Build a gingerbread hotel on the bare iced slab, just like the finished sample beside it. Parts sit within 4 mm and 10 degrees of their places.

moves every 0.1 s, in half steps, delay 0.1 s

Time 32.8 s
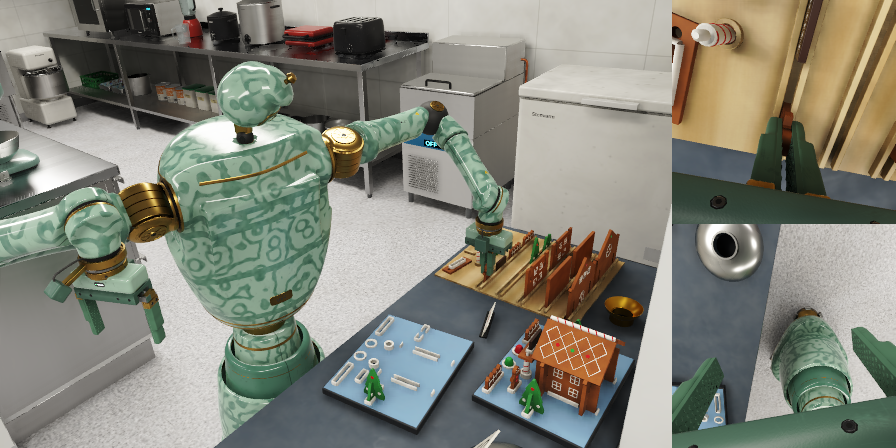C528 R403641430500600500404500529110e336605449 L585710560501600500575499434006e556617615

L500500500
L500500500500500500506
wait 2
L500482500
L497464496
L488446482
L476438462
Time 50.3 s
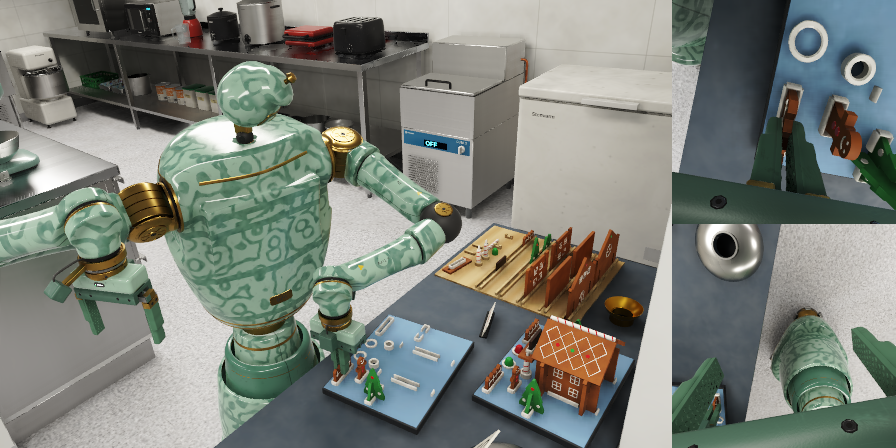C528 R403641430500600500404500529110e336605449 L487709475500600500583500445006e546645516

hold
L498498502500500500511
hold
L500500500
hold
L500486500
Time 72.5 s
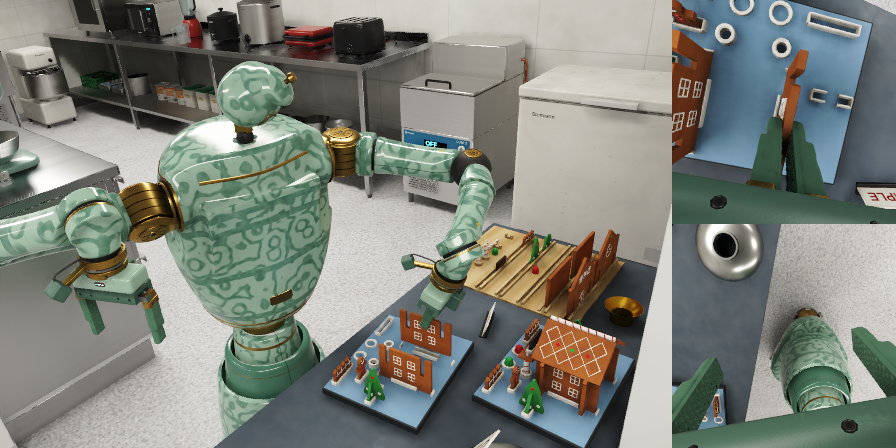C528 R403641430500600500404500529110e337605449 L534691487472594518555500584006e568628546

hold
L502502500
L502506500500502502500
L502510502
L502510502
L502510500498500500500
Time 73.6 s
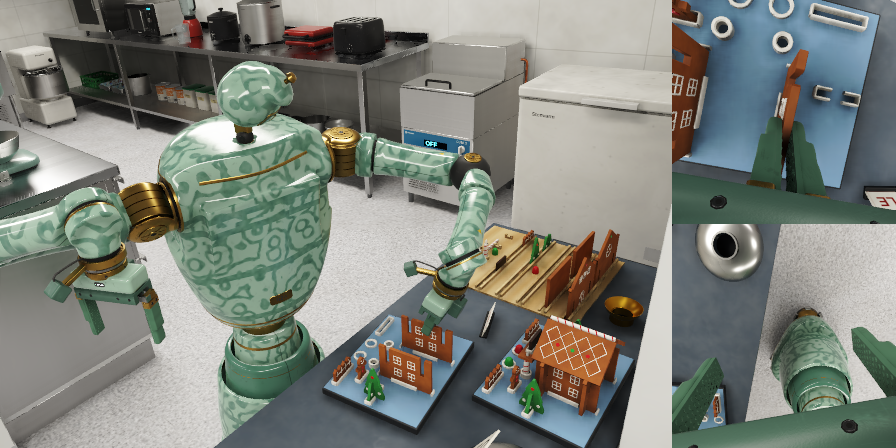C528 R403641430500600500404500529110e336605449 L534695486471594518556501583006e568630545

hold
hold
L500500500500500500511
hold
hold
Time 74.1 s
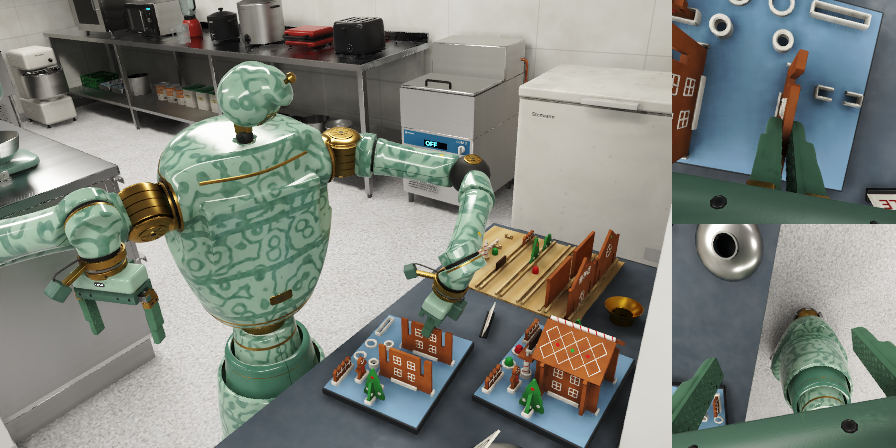C528 R403641430500600500404500529110e336605449 L534697486471594518556501583008e568631545

hold
L500496502
L500474502
L501450504
L509432523498506500500
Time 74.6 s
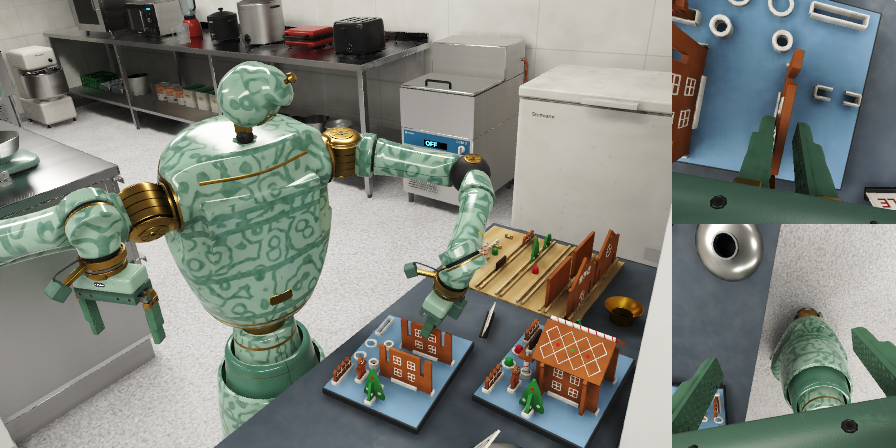C528 R404641430500600500404500529110e336605449 L535695486471594518556501583017e568630546

L520428547496512499500
L534454573494522499500
L545486589492530500500
L548504590490534500500
L547506586487536499507
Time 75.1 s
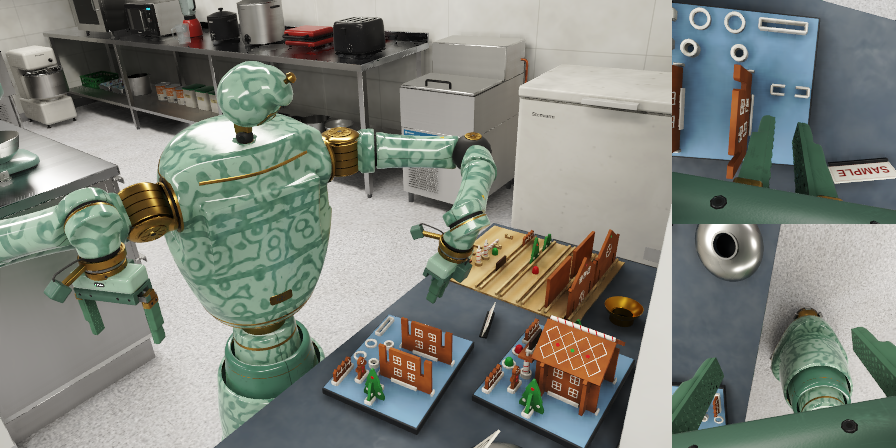C528 R403641430500600500404500529110e336605449 L541682500474595517567505574017e571623561

L543508579487536499500
L542508571487536499511
L539508567489538498500
L538506562489536496500
L537506558487536497500
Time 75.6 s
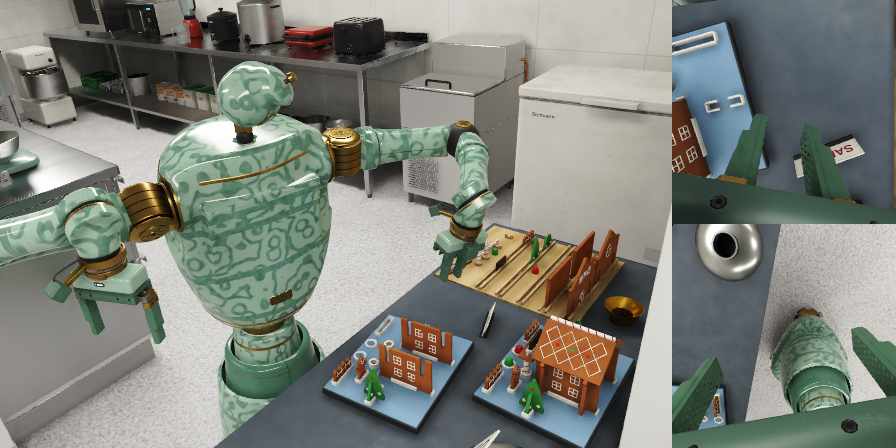C528 R403641430500600500404500529110e336605449 L553684521481597513588511546030e570623586

L534506556487536499500
L532506557489536498500
L532504555489536498500
L532504553487536499500
L532506553487536499500
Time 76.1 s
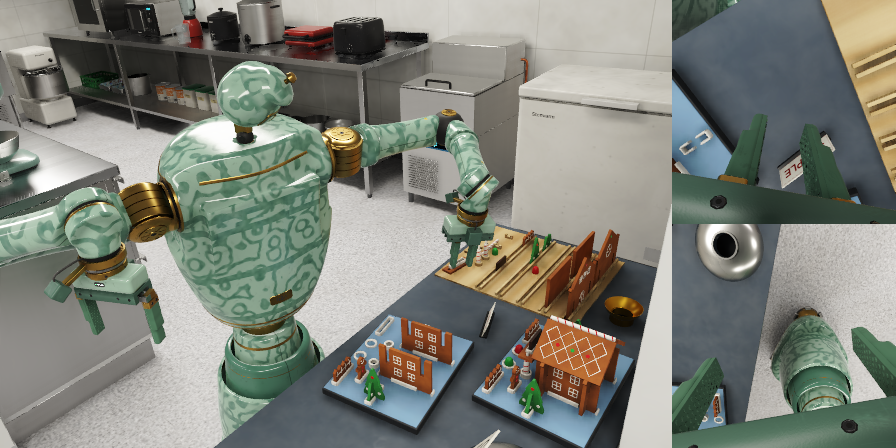C528 R403641430500600500404500529110e336605449 L563686536487599507598512513030e563620604

L530506553487536499500
L528504553487536497500
L528504555487536497500
L528504555487536499500e461496547
L529504559487538499500e459500546
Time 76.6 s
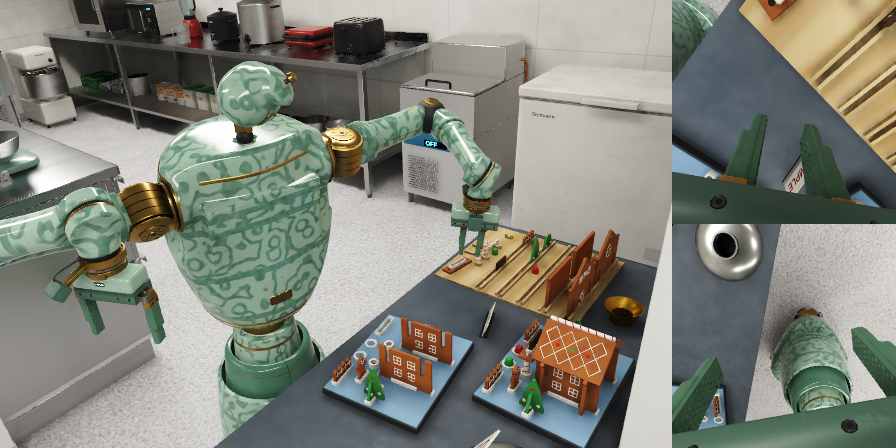C528 R403641430500600500404500529110e336605449 L571687551490599499597510478030e554616618

L527506562487538499500e458502542
L529506568487536497500
L530508573487536497500
L531516579487534499500
L530528582489530498500
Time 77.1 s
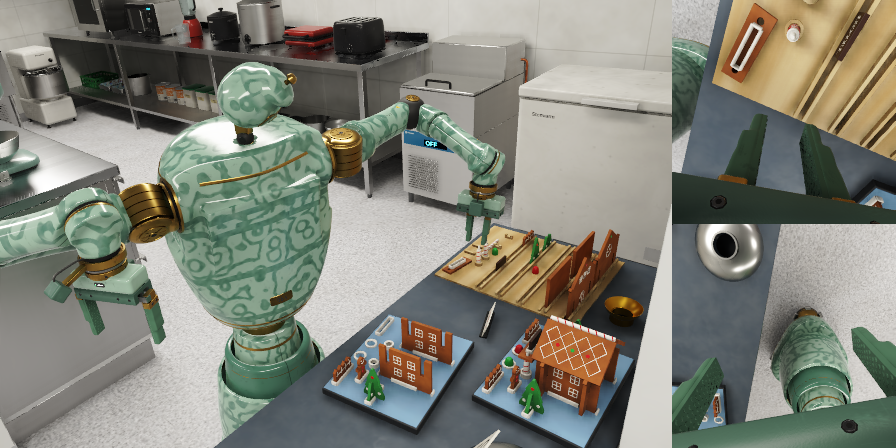C528 R403641430500600500404500529110e337606449 L578689566490599491586504449030e542616629

L521538559493520497500e481518514
L510542529498510498500e496522503
L504528511e502508500
Le500504500
hold
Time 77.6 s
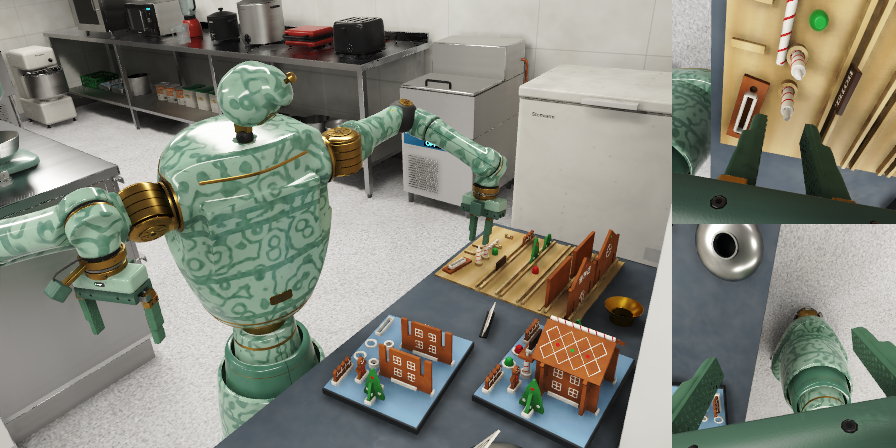C528 R404641430500600500404500529110e336605449 L584698581489598487574499433030e537620633

hold
L502514500
L502530500
L502538498
L500540500
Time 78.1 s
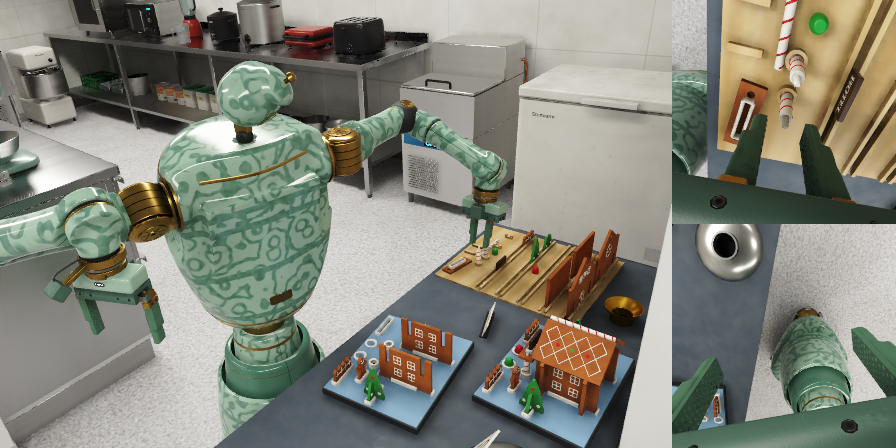C528 R403641430500600500404500529110e336605449 L584701581489599487574500433030e538621632

L500532500
L500522500
hold
L500502500
hold
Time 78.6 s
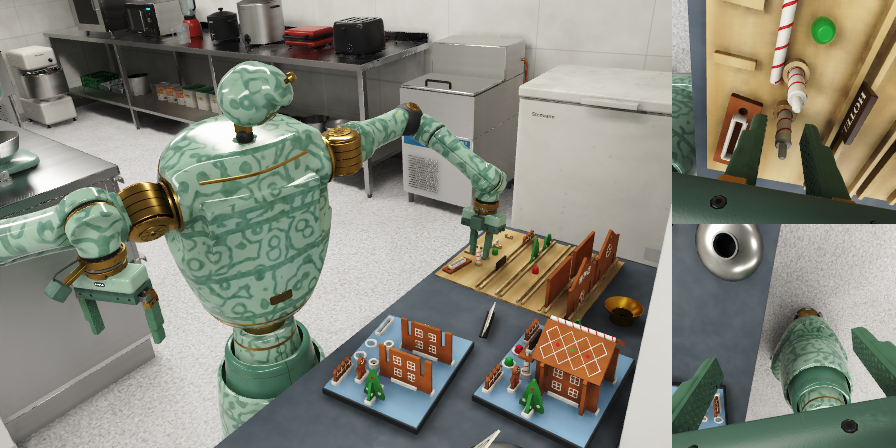C528 R403641430500600500404500529110e336605449 L584709581489599487574500433030e541622630

L500500500500500500497
hold
L498498500500500500497
hold
L500500502500500500497
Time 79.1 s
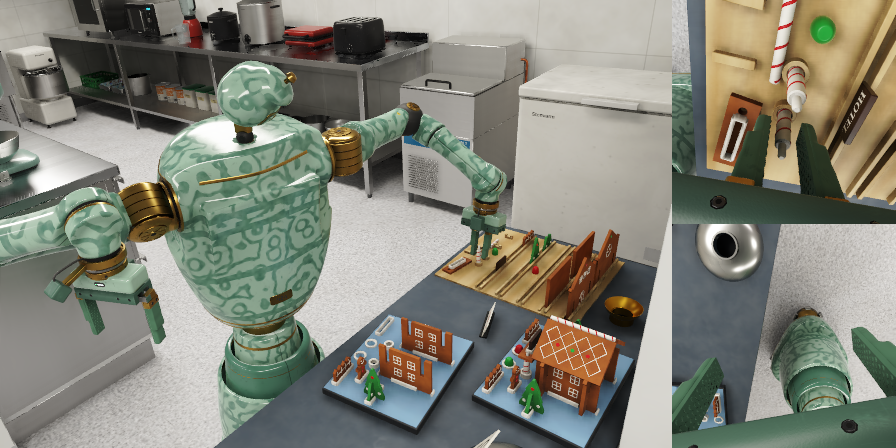C528 R403641430500600500404500529110e336605449 L584709581489599487574500433023e541622630

hold
L500500500500500500497
hold
L498498500500500500497
hold
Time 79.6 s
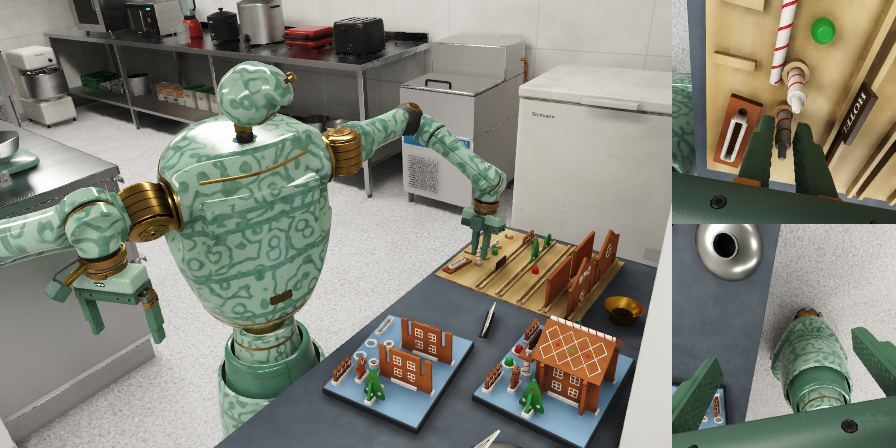C528 R403641430500600500404500529110e336605449 L584709581489599487574500433014e541622630

L500498500500500500497
hold
L500500500500500500497
hold
hold
hold
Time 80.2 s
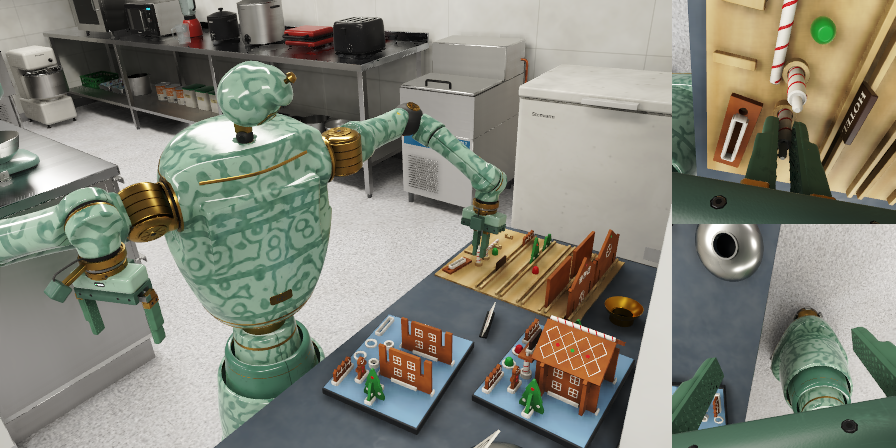C528 R403641430500600500404500529110e336605449 L584709581489599487574500433011e541622630

L500484500
L500466498
L497448484e489494508
L492438463500498500500
L486448435
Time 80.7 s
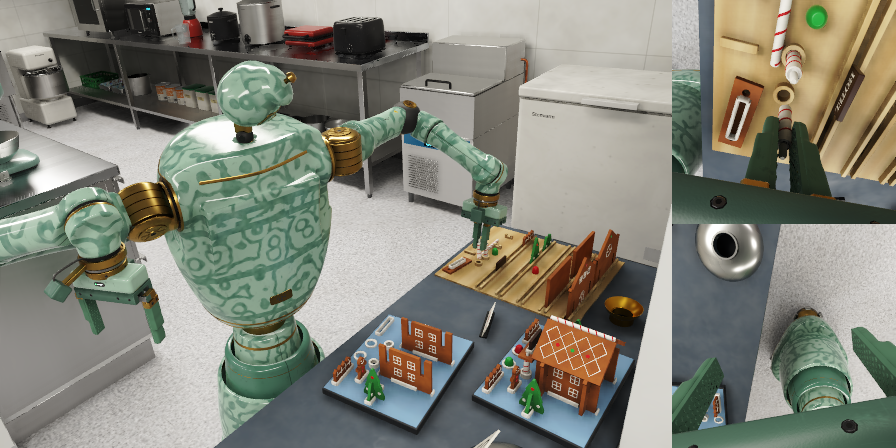C528 R403641430500600500404500529110e336605449 L584700579489599487575499433011e539621631

L479464412
L473474401500498502500
L467474401
L461474404500496500500e541506461
L458474407
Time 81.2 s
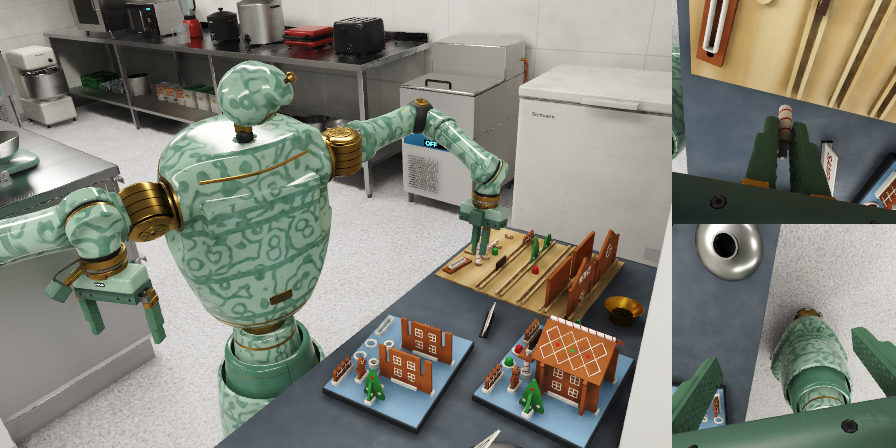C528 R404641430500600500404500529110e336605449 L577691554489599487576500435011e548618624

L454474408498496500500
L450476410
L446478411498496500500
L443482414500496500500
L437484415500496502500
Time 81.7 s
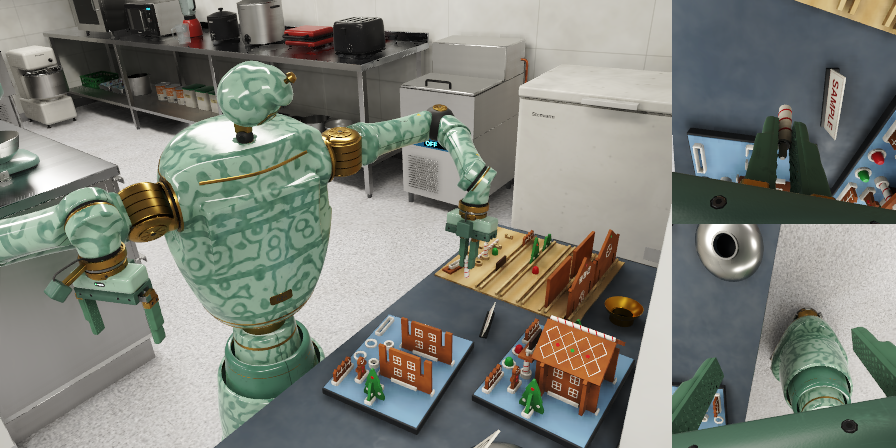C528 R403641430500600500404500529110e336605449 L564685530490599486578499438011e559620610

L436484418498496502500
L432482420498496500500
L431482425498496500500e528496410
L427482425500496500500
L425482428500496500500
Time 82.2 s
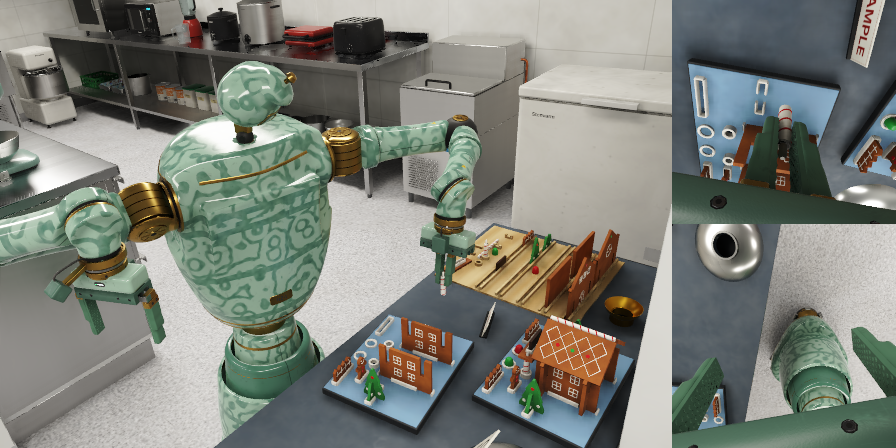C528 R403641430500600500404500529110e336605449 L545681508490598486581500441011e569621588

L420484431498496500500
L417488436498496500500
L416498440498496502500
L412510443
L412526451500498500500
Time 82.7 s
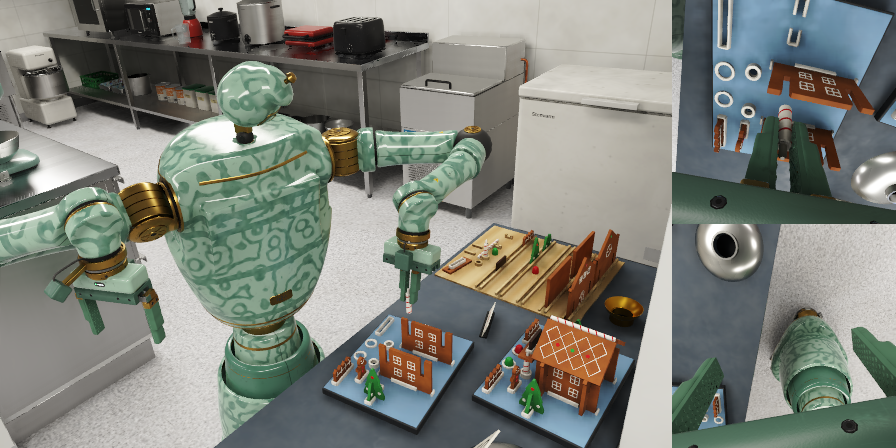C528 R403641430500600500404500529110e337605449 L525678491490598485582500443011e571619559

L418540458500496500500
L432560469
L453574481
L474572493
L494556499
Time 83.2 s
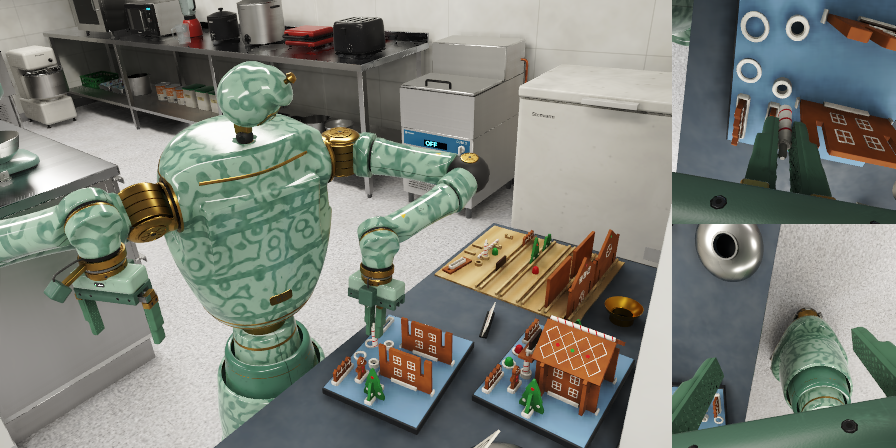C528 R403641430500600500404500529110e337605449 L505693480490599486584500445011e565626536

L500532502
hold
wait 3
L500500502
hold
L502498502
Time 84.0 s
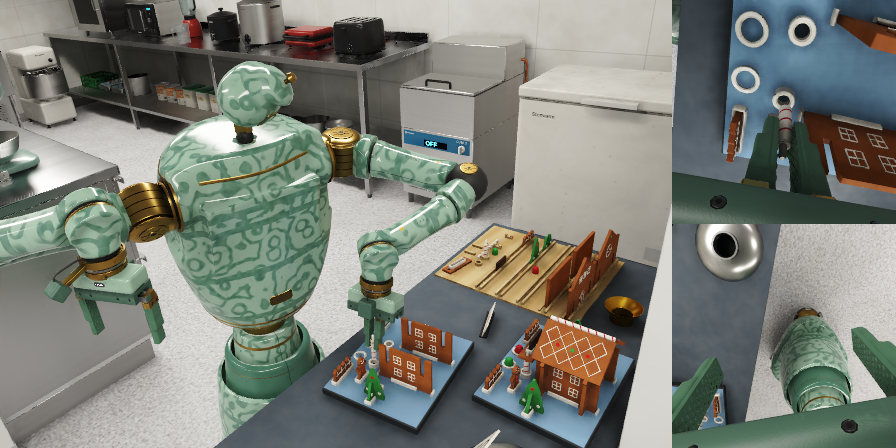C528 R403641430500600500404500529110e336605449 L505699481490598485584500445011e564632536

hold
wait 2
L498502500
L496506501
L496508501
L496508501
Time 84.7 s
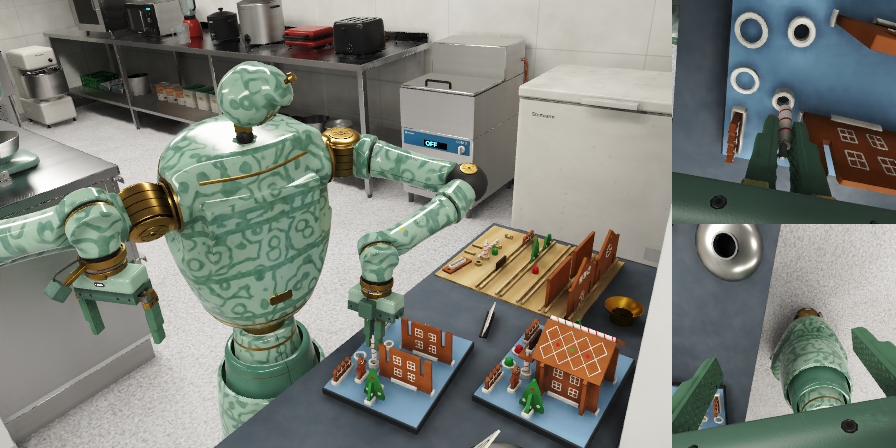C528 R403641430500600500404500529110e336605449 L505699481490598485584500445011e564632536

L496510503
L496510503
L498510500
L500508500
L500508500
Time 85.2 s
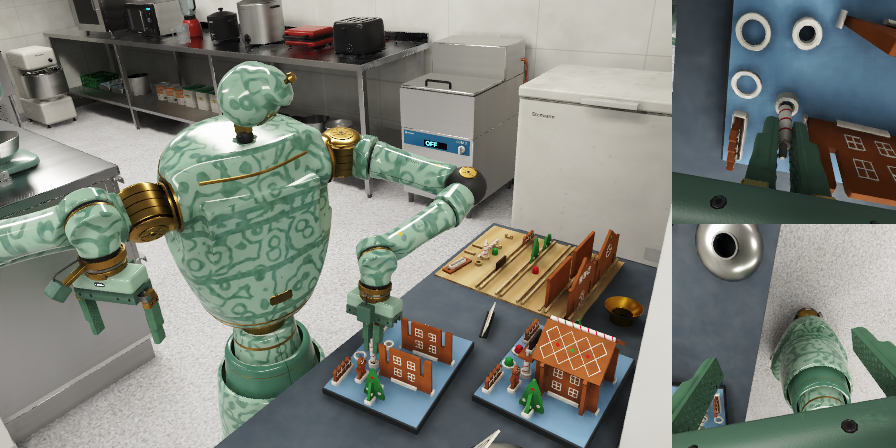C528 R403641430500600500404500529110e336605449 L504702481490598485584500445011e563634535

L500510502
L500500500
L500498500
hold
hold
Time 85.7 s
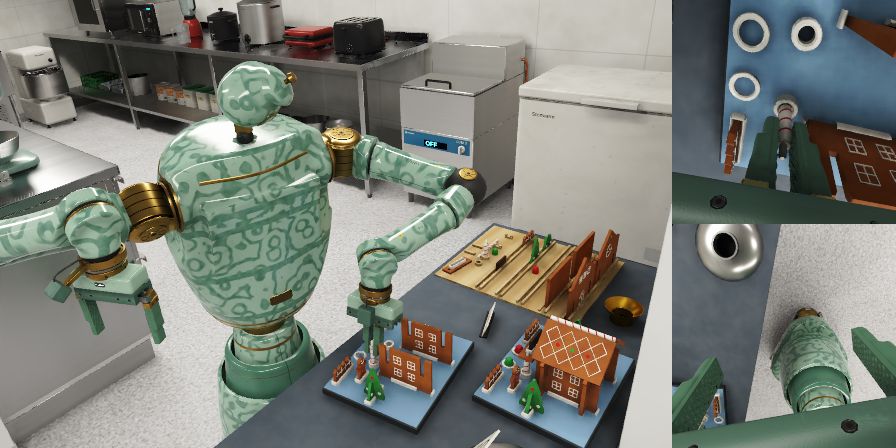C528 R404641430500600500404500529110e336605449 L504703481490598485584500445011e563634535

hold
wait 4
L500502500
L500506500
L498510502
L498510502
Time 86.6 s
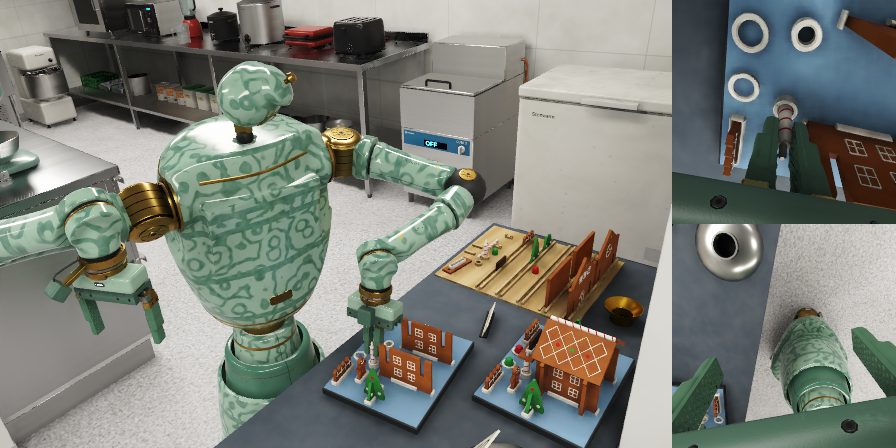C528 R403641430500600500404500529110e336605449 L504704481490598485584500445011e563635535

L500506500
L500502500
hold
hold
L500498500500502500511
hold
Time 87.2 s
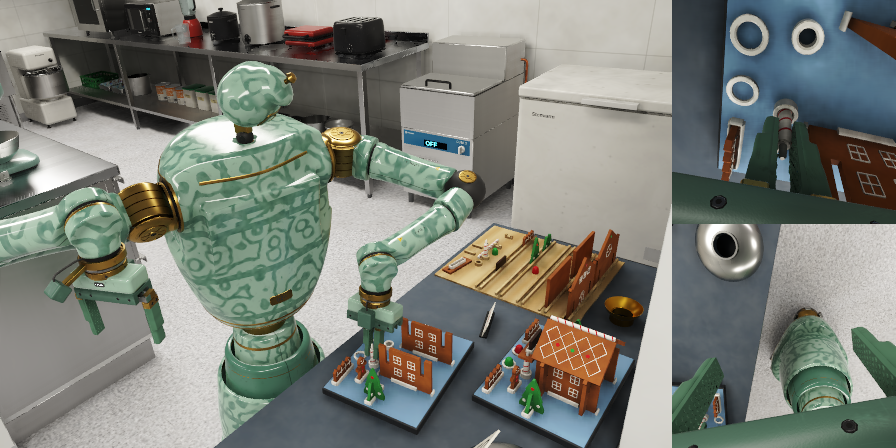C528 R403641430500600500404500529110e336605449 L504705481490598485584500445011e563636535

hold
hold
L498490502
L498468502
L502442502
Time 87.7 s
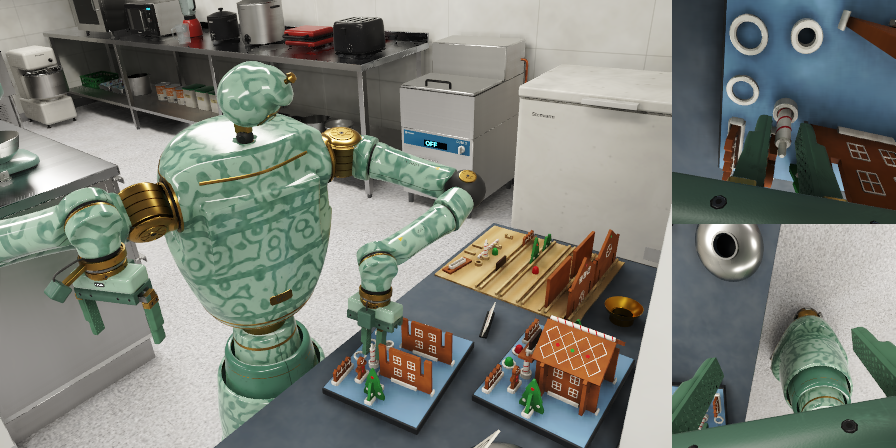C528 R403641430500600500404500529110e336605449 L504704481490598485583500444022e563635535

L504416501
L516408507
L545426521502500498500
L575452535504502497500
L588480547505502497500
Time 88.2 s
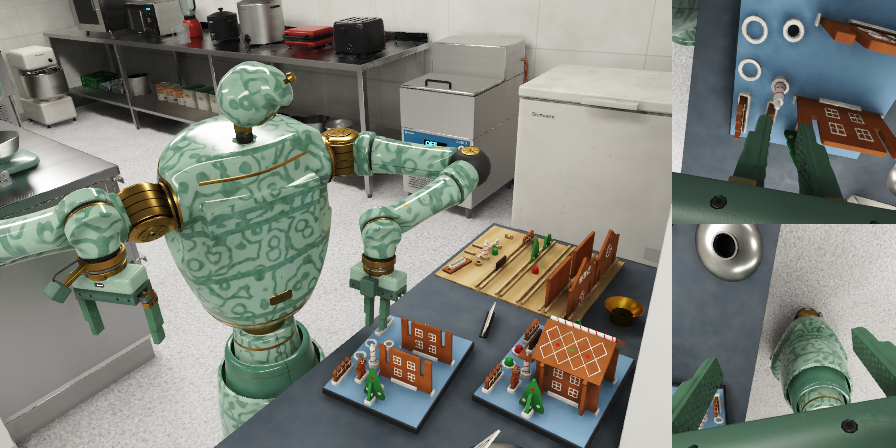C528 R403641430500600500404500529110e336605449 L509685483491598485583499445022e567622540

L591500554507502496504
L593506562507504494500
L590506567507504494504
L587506572507504494500
L585508574507504492500
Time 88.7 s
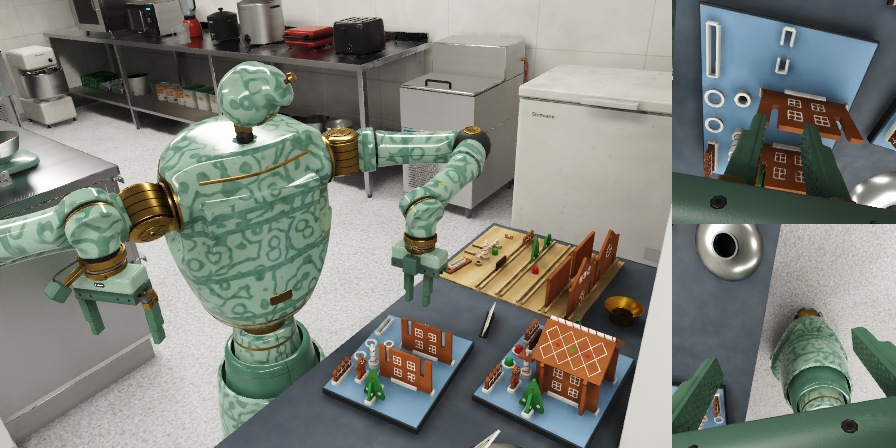C528 R403641430501600500404500529110e336605449 L533683498494599491582500442030e572621566

L582508579509502492500
L578506580509502494500
L577506582509504494500
L573508585509504492500
L572508589509504492500
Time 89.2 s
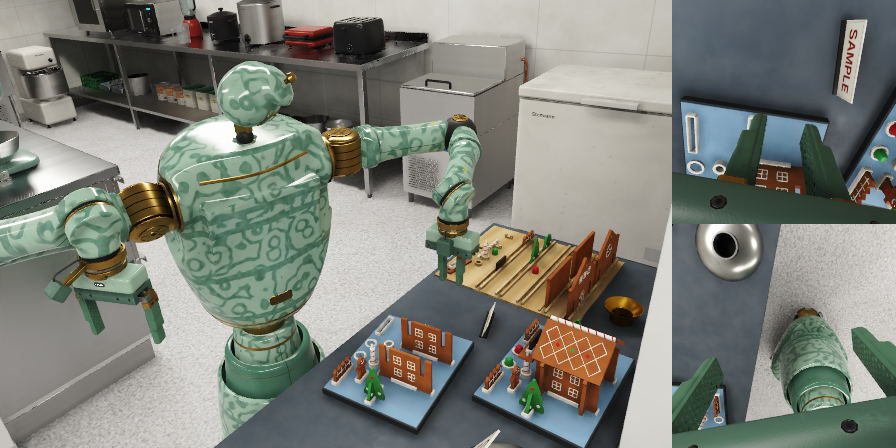C528 R403641430501600500404500529110e336605449 L555685518499600497580499439030e568621591

L568506590509504494500
L566504590509504494500
L562504591507504492500
L557506594507504492500e458498564
L553506597509504494500e457504558
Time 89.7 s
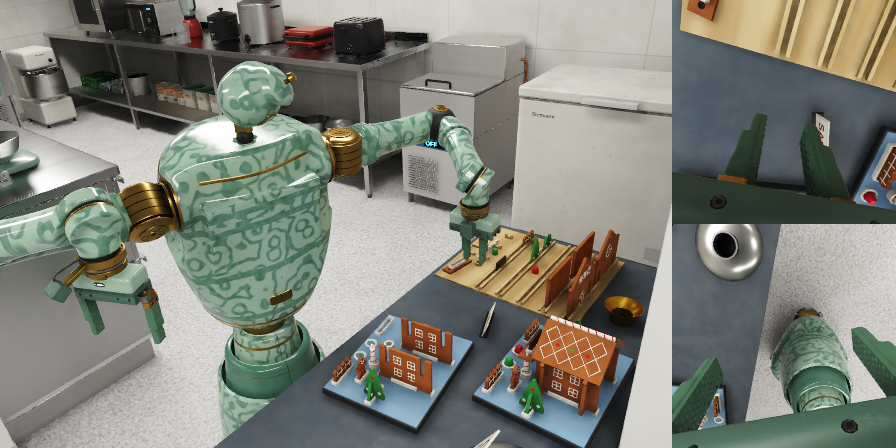C528 R403641430500600500404500529110e336605449 L573686543505600504577499436030e559620611

L551506598507504494500
L548506600507502494500
L542504603507502494500
L536508601505502495500
L527520597505502495500e451512539
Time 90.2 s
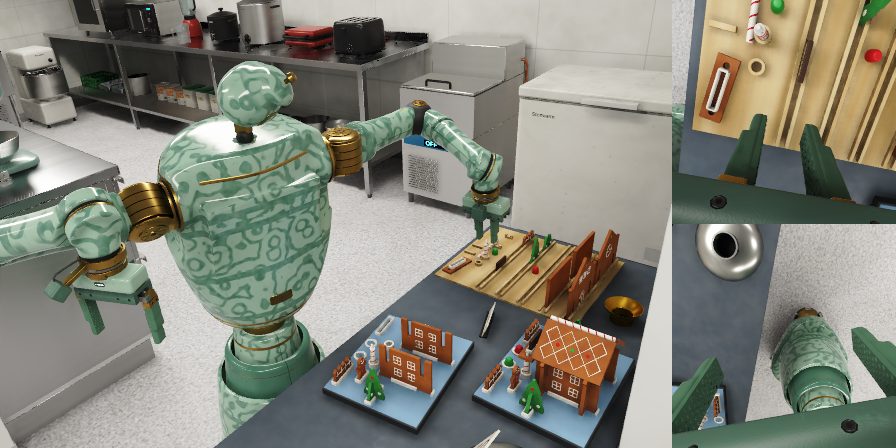C528 R403641430500600500404500529110e336605449 L587688570510599510575499434030e546619626

L520532586
L512540555
L503538524502500498500
L500522508
hold
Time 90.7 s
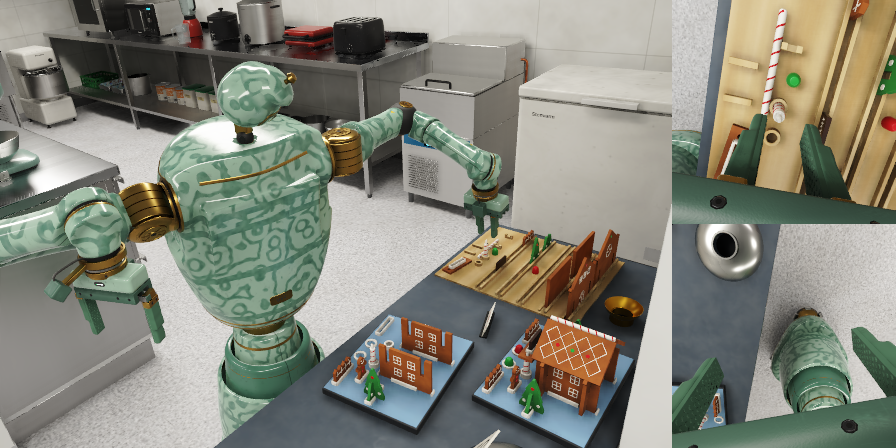C528 R403641430500600500404500529110e336605449 L591697588512598512574499433030e538622632

L500498500
hold
hold
L498514500500500502500
L496530503
L496540503
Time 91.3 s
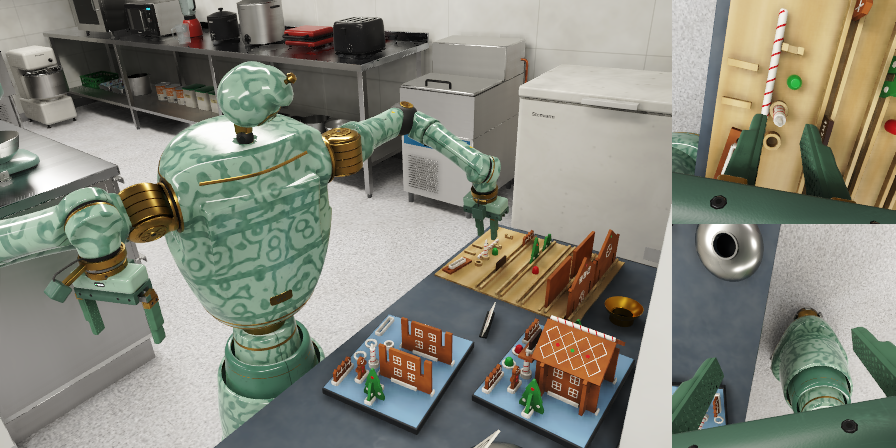C528 R403641430500600500404500529110e337605449 L591699588512598513574499433030e538622632

L498542500e511512492
L498534500e507512494
L500524500
L500512500
L500504500500500500500
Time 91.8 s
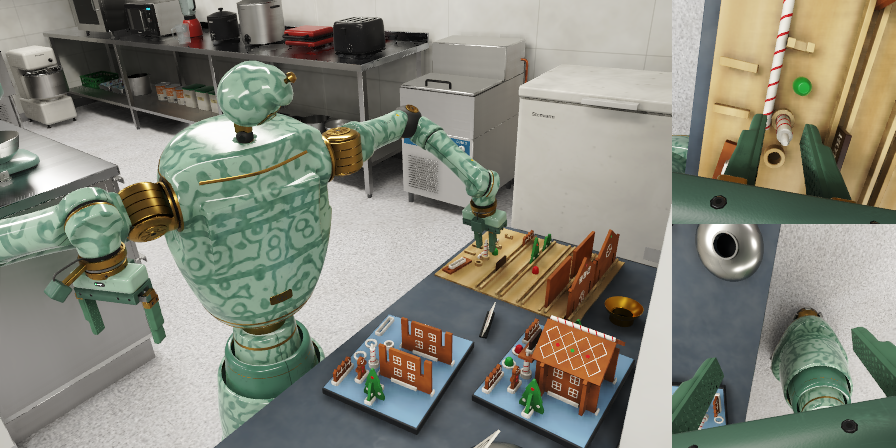C528 R403641430500600500404500529110e336605449 L591708589512598513574500433030e540624630

hold
L498498500500500500497
hold
L500498500500500500497
L500500500500500500497
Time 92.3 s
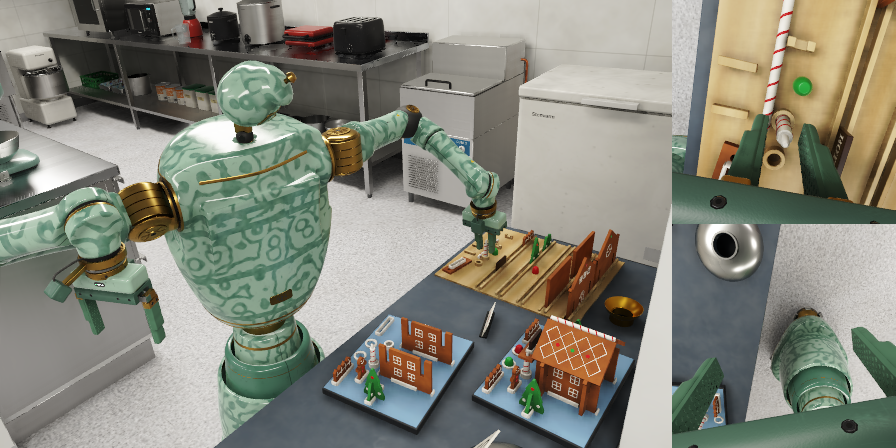C528 R403641430500600500404500529110e336605449 L591709589512598513574500433027e541624630

L500500500500500500497
L500500500500500500497
L500498500500500500497
L498498500500500500497
L498500502500500500497
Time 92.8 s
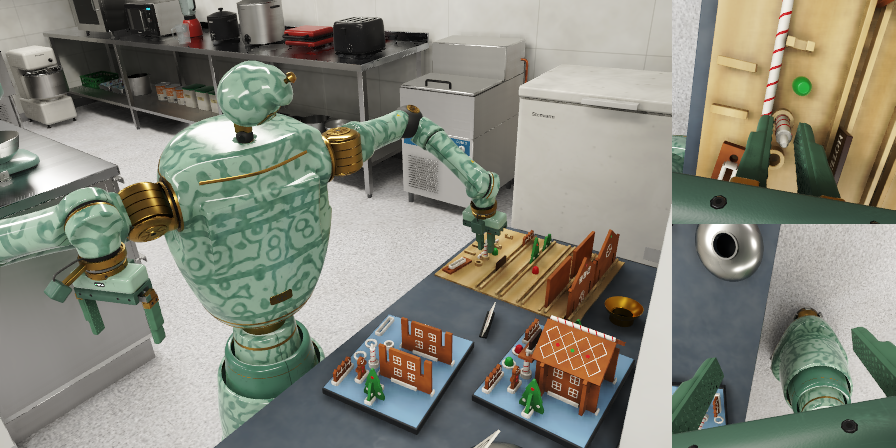C528 R403641430500600500404500529110e336605449 L591709588512598513574500433019e541623630

L500500502500500500497
L500500500500500500497
L500500500500500500497
L500500500500500500497
L500498500500500500497
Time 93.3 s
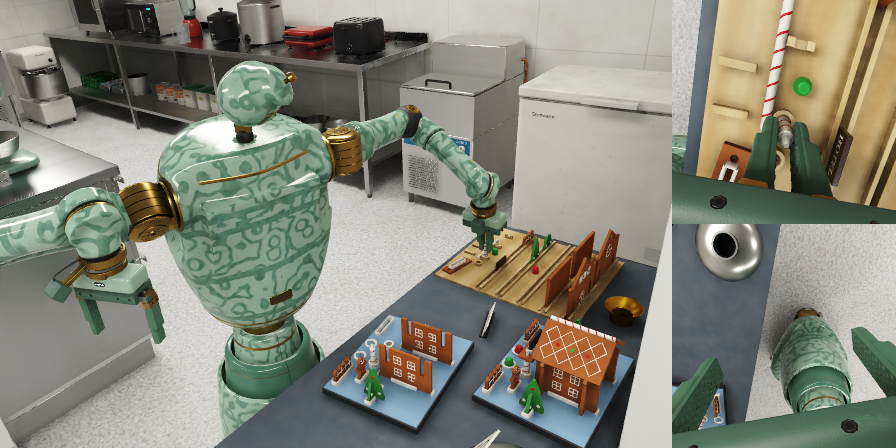C528 R403641430500600500404500529110e336605449 L591709589512598513574500433012e541623630

hold
hold
L498500500500500500497
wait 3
L500482500
L500464498
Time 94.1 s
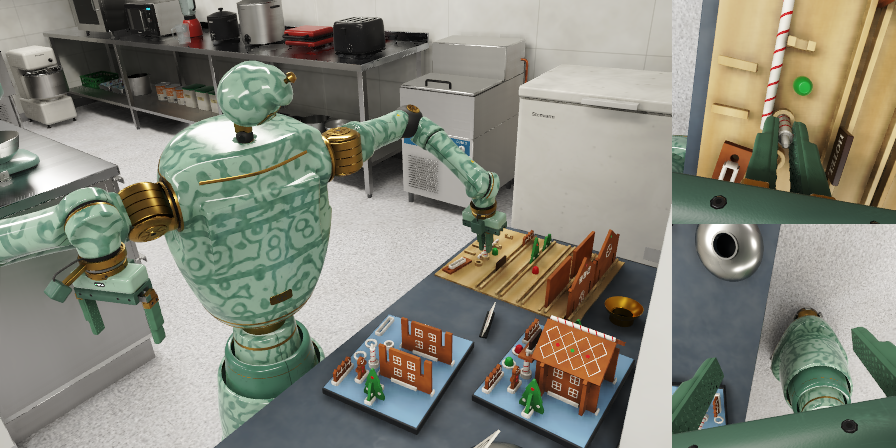C528 R403641430500600500404500529110e336605449 L591709589512598513574500433011e541623630

L496446480e496492503
L493438458e507496494
L485448430500498500500
L474464407
L466472399500496500500
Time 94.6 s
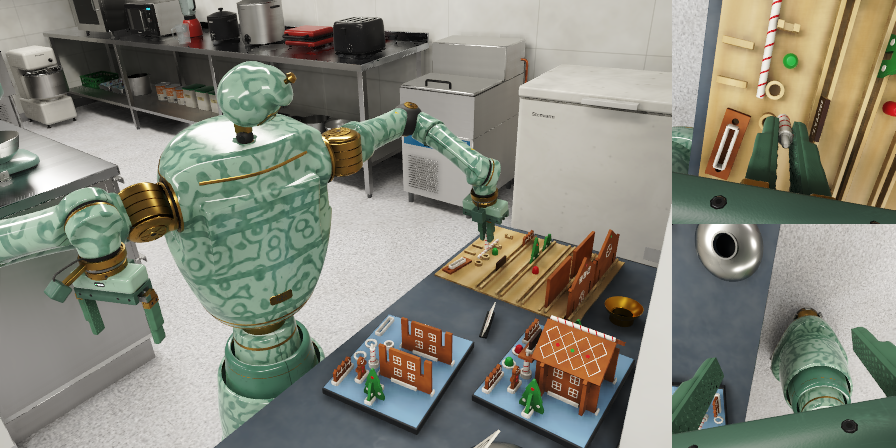C528 R403641430500600500404500529110e337605449 L589696580512598513575500434011e542621629

L461472402
L457472403500496500500
L453474406500496502500
L448476409500496502500
L443478412500496500500
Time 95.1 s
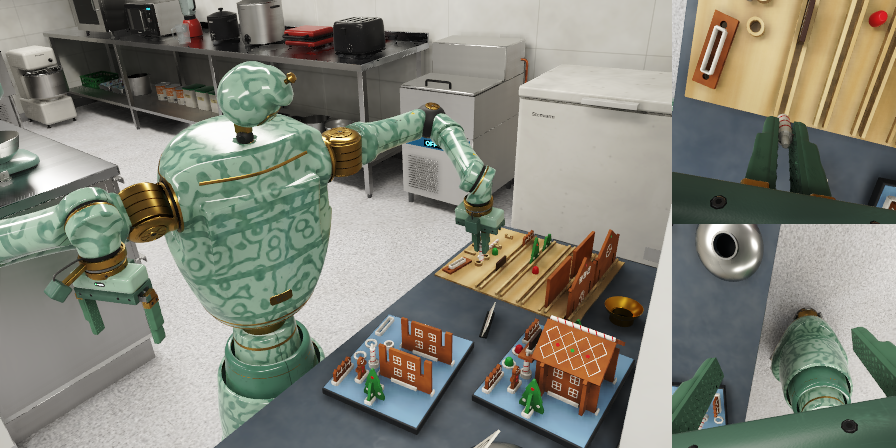C528 R403641430500600500404500529110e337605449 L578689553512598514577500436011e556620615

L439484413500496500500
L435490414500496500500
L431492414498494500500e537500406
L428492421498494500500e530492402
L422488422
